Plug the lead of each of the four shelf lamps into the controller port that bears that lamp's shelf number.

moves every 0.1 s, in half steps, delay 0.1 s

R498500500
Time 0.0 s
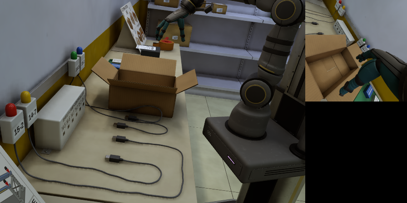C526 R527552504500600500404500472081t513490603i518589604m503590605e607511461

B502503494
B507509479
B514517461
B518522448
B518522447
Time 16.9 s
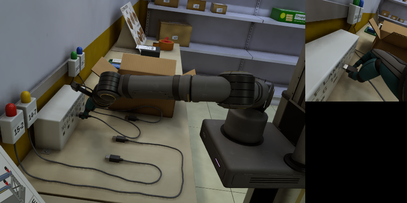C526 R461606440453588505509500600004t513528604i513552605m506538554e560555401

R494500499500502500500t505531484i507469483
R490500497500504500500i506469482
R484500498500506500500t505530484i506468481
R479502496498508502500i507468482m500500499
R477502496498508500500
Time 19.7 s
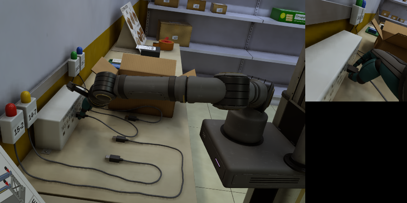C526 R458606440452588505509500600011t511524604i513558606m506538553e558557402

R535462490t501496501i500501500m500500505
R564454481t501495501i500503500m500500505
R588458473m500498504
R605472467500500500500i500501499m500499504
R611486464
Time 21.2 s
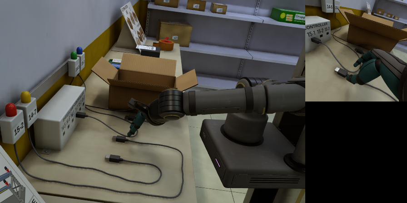C526 R500607425450587505510500600016t512519605i513560605m506536562e599550391

hold
R478510504t500503500i500498500
R462522506i500499500
R458536506t501507498i501495499m500500499
R472540503t500501500i500498500m499501500
R486532498t500504500i500497500
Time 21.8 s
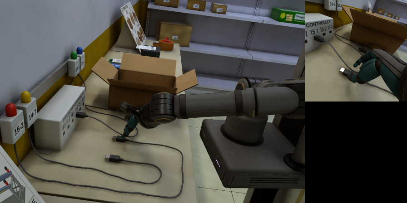C526 R494613426451587505510500600011t513524604i513557605m505537562e593553390

R493520491t500499501i500501501
R497512490t500503500i500497500
R499510494t500504500i500496500
hold
Rt500499500i500496500
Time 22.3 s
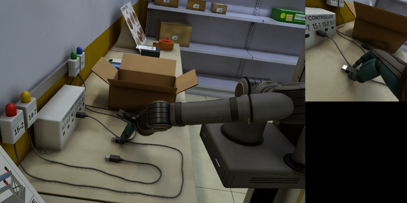C526 R493615424450587505510500600007t513527605i513555605m505537562e592555390

Ri500495500
Ri500494500
Ri500493500
Ri501492499
Ri501491499
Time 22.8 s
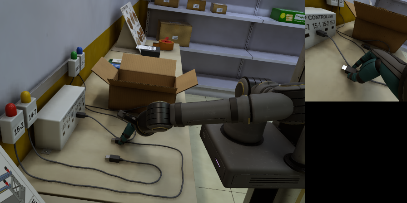C526 R493615424450587505510500600008t513524605i513551607m505537562e592555390

Rt500502500i501494499
Rt500508498i501490497m500500499
R498496502t501515496i502485494m501500497
R495476507t501517495i503483493
R489450513m500500497
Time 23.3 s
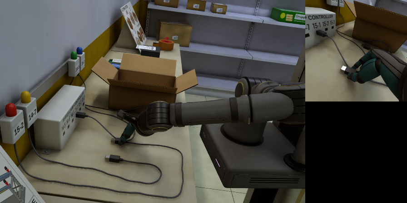C526 R493614424450587505510500600006t513524605i513547606m505537560e592554390

R475426533m500500497
R458420555500502500500
R438434579500504500500
R425456590500506500500m500500497
R417484591
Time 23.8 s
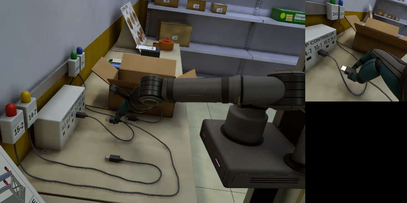C526 R482600438451587506512500599006t512524605i514547606m505537556e582548394

R416504583500504500500
R421522567m500500498
R431532548
R443532528500500502500
R453526515
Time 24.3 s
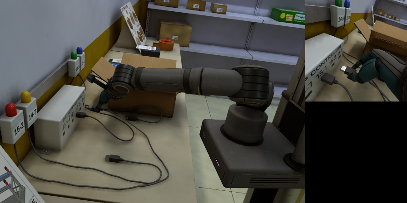C526 R468604450451587507514500599006t512524605i514547606m505537553e564551400

R470516505
hold
hold
hold
R498498504498500500500
R494496505498502498500
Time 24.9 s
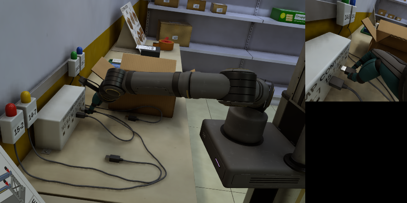C526 R464606450451587507513500599006t512524605i514547606m505537553e561554401

R492496505
R490498505
R490500503
R488500503
hold
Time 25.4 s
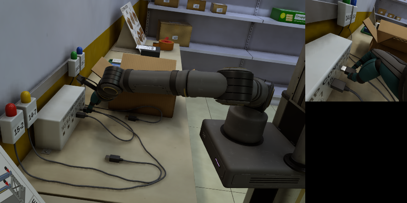C526 R463606451452587507514500599006t512524605i514547606m505537553e559554402

hold
hold
R496500498t504520494i504481492
R493500495500502500500t505530488i506472485
R489500493500504500500t506535483i507467479
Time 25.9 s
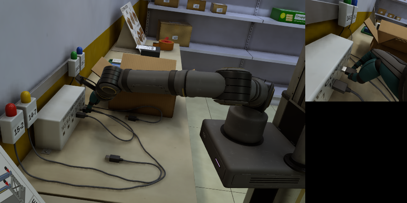C526 R462606451452587507515500599005t511525605i513547606m505537553e558554403

R483502496500506500500t506535483i508466478
R479502494498506500500i508465478m500501499
R477502494498508500500
R477502492498508502500
R475502493500506502500
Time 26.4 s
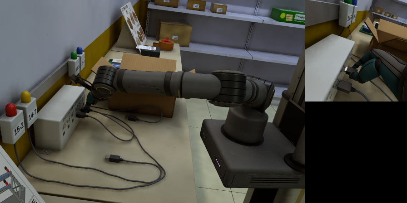C526 R460605450452587509521501598004t508527604i513548606m505538553e555557404

Rt510531485
R481502494t509532484
hold
hold
R489504495
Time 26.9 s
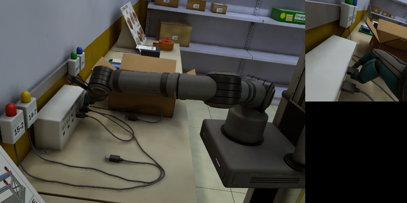C526 R458605450452587511523501597003t506528603i513549607m505538553e553558405

R491504495
R500504500500490500500
R508502503500482500500
R509502505
R506502503500490500500
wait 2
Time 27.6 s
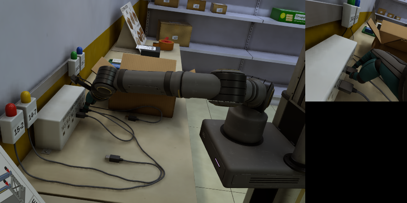C526 R459606450451587507515500599004t510527604i513548607m505538553e556555403

hold
R500502502t502518494i503480492
R498502502t499500500i500499500
Rt500499500i499501500
Rt500499500i499501500
Rt500499499i499502499
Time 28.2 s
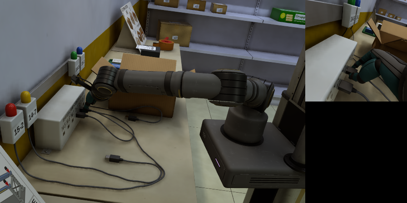C526 R459606450451587507514500599007t509525604i513550607m505538552e556556404

Rt500498499i499502499
Rt502494500i499509498m500499504
Rt503494500i500507499m500500504
Rt503498501i500504500m500499504
R502496500t501502500m500498504
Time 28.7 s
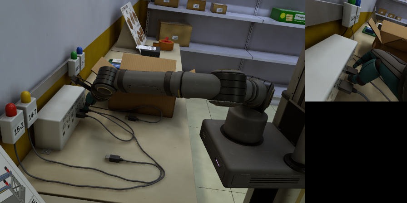C526 R459606451452587507514500599016t512519604i513557605m505538556e556556404

R516480498t501504500i500499500m500499504
R536464494t500501500i500500499m500499503
R565458487502500502500i500501500m500500502e564458475
R591466484504500502500m500500502e587460467
R607480483508502503500
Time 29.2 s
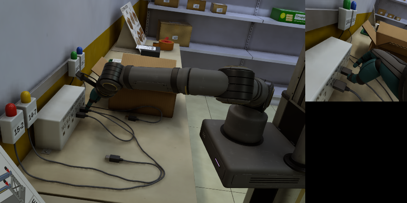C526 R466601449451587507514500599013t512521604i513558605m506536561e565550400

R615494484510504503500m500501501
R615508488513504505500
R616520496513504505500
R608534509513504505500
R597542524513504505500
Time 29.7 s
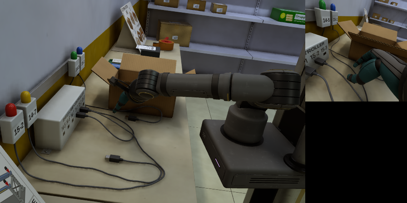C526 R491601446448584514516493598014t512521604i513559606m506537562e589551392

R575546540510502503500
R552544553
R528534559
R514522555
R506512538
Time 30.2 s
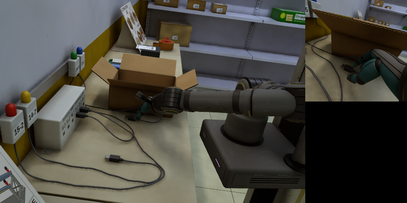C526 R504610455446582519517488598014t512521604i513559606m506537562e595553390

R502504520
hold
hold
hold
R485510506
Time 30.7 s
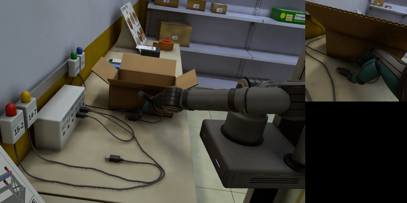C526 R505611459447582520517488598014t512521604i513559606m506537562e594553390

R473518509t500502500i500496499
R469526511t500504500i500494499
R479526508t500504500i500495500
R490518505t500504500i500496500
Rt500503500i500496500
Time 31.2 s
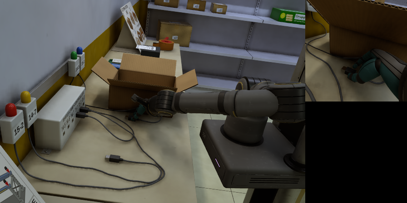C526 R500615460447582520517488598008t513525604i513553605m506537562e588555390

Rt500504500i500495500
Rt500501499i500498499
Rt500506498i501493498m500500499
Rt501510497i502490496m500500497
Rt500506498i501494498
R498498498m500500497
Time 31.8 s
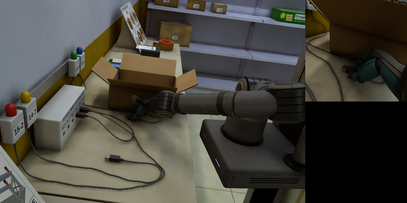C526 R500615460447582520517488598005t513526604i513550605m506537560e588555390

R496482484t501507498m500500497
R492462467i501494498
R483446439500498500500m500500497
R473442420500496500500
R461446402500492500500
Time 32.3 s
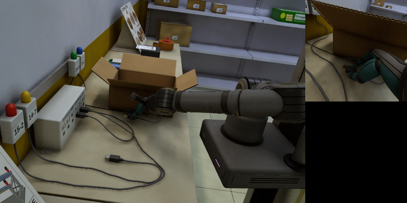C526 R499609453447582519517488598005t513526604i513551605m506537556e592554390

R453454396500490500500t500509498i501492498m500500498
R440462394500488500500t501511497i502490497
R433472397500488500500t500509498i501491497m500501498
R425482399500490500500t501510497i501489496e450500505
R419492404500490500500t502512496i502488495e437496511
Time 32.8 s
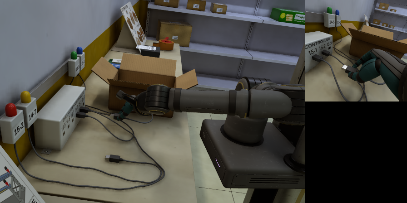C526 R487600431445582516509487599005t513527604i513551605m506538553e588556390

R414502415498490500500t502514495i503486495
R416512427498492500500t502516494i503485494e421516514
R422522446t502517494i502484494e422520518
R430528463e424524520
R442528482e436518521
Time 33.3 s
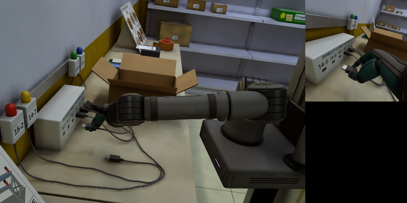C526 R469602414445583513505487599004t513527604i514550605m506538553e571559393

R453524493e450510521
R472512499
Rt502511497i501489496
R496500502t501506499i500494498
hold
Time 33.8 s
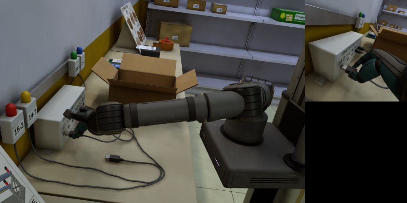C526 R462605412445582513504488599005t513526604i513550605m506538553e565560396

Rt501507498
hold
hold
R496498502496498496500
R494498503491498493500
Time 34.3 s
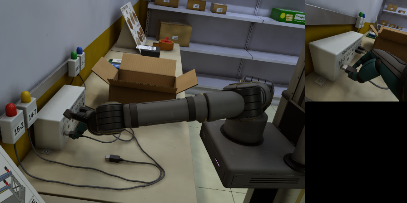C526 R462606412445582512504488599005t513526604i513551605m506538553e564560396

R492498503
R490498503
R490498503
R490498503
hold
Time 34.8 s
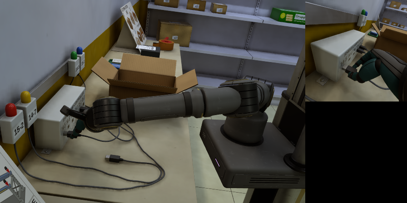C526 R460606412447584509503491600005t513527604i513551605m506538553e562559398

Rt501508498i501492498
Rt502510497i502490497
Rt502512496i502488496
Rt503513496i503487495
Rt503518493i503482492
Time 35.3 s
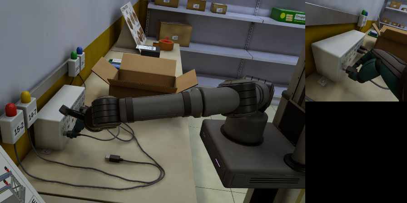C526 R460605412447584509503492600005t512527604i513551605m506538553e562559398

R496500500t504528487i505473485
R494502499500502500500t505530485i506471484
R488502497500504500500t505531484i506470483
R483502496498506500500
R479502494498508500500
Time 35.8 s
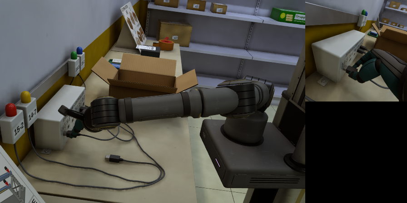C526 R459605412447584510505491600003t513529603i513550605m506538553e560561399

R477502494498508500500t505529485
R475504495500506500500
R473504495500504500500
R477504496500502500500
hold
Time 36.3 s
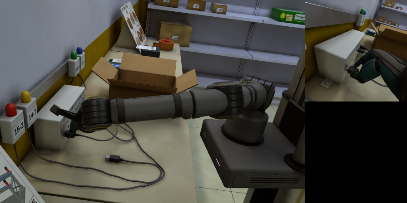C526 R457605411449585513511492599002t509531602i513553605m506538553e554564403

R486504498
hold
hold
R500502502500490502500
R511502507500482502500
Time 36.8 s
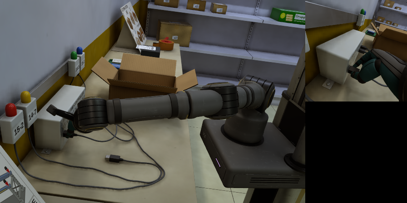C526 R456606411448585513511492599002t508531602i513553605m506538553e554564403

R513502507500482500500
R509502505500490500500t506528486
hold
hold
hold
R500500502t502516494i502483493
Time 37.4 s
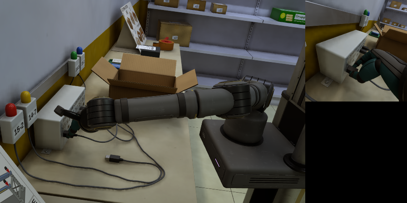C526 R457606412447584509503492600003t512529603i514551605m506538553e559561399

R498500502t500501500i500500501
Rt500499500i500501500
Rt501499500i501501500
Rt500499499i500501499
Rt500498499i500502499
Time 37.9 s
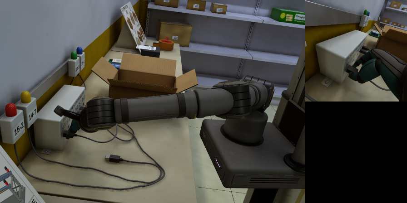C526 R457606412447584509503492600007t512527603i514554606m506538553e559561399

Rt500497500i500503500
R502496502t500498500i500502500
R516480498t501498501m500499503
R534462494t501495501i499503500m500500505
R563454487498502498500t501495501i499504500m500500505
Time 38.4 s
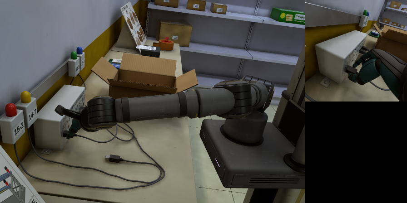C526 R459604411447584509503492600012t512523604i514557605m506537555e562559398

R586458481496502498500m499500505
R604472475494504497500m499499504e594446480
R612484474492506497500t500498500m500499504
R612498474492506497500t500499500m500500502
R608510474492506497500
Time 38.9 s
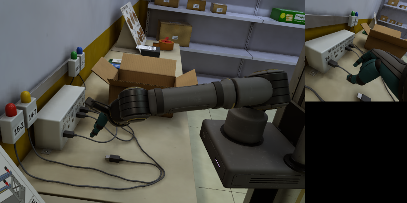C526 R480598406448585506506496600017t512519604i513561605m505536562e581549394

R596522476494506497500
R582530479494506497500
R559538486
R539542490
R520532496
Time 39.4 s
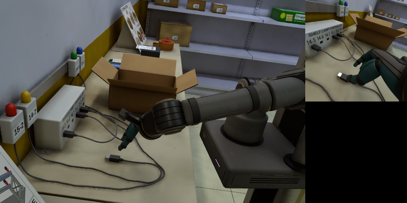C526 R497604401449586504508500600017t512519604i513561605m505537562e594547393

hold
R502504502500500498500
R500500502
hold
R496500502
R482510504
R471522507
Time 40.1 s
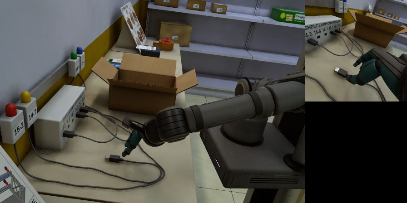C526 R498607401450587504508500600017t512519604i513561605m505537562e594548392

R467534508
R472538505t500502500i500497500
R482536504500500500500t500504500i500495500
R490530503t500504500i500495500e486510498
R496518502t500504500i500495500
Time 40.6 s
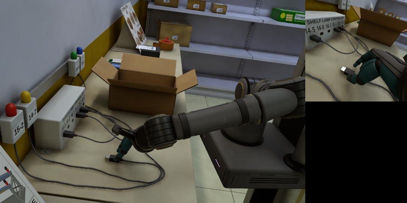C526 R492614402450587504509500600013t512521604i513557605m505537562e589553391

Rt500503500i500495500
Rt500503500i500495500
Rt500503500i500494500
Rt500504500i500494500
Rt500502500i500496499
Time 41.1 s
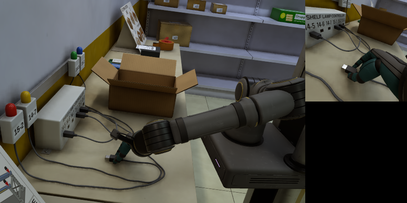C526 R492615402450587504509500600006t513525604i513551606m505537562e588553391

Rt501507498i502492497m500500499
R498496502t501512496i502488495m500500497
R497478506t501514496i502488495
R493456511t501515495i502487495m500500497
R483436526m500500497
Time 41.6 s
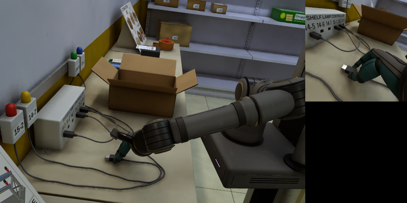C526 R492612402450587504509500600005t512526604i513549605m505537559e589551391

R470428543
R453432567t502513496m500500497
R442446581
R433470588502500500500
R429486588t501514496m500500498
